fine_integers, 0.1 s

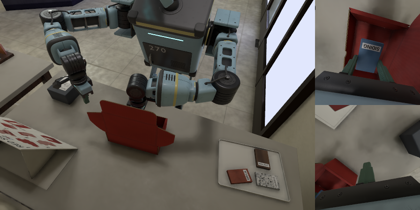R 491 -265 136, 0 -1 -100, -48 -88 1, 0. L 494 -2 110, 0 0 -100, 100 6 0, 55. Base. Camera 937 205 778, -63 -18 -76, -32 95 4
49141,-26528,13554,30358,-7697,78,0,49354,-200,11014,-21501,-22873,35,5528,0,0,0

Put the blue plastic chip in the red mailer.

49149,-26485,13526,30356,-7698,76,32,49322,-76,8058,-21544,-22816,36,4532,0,-3,2
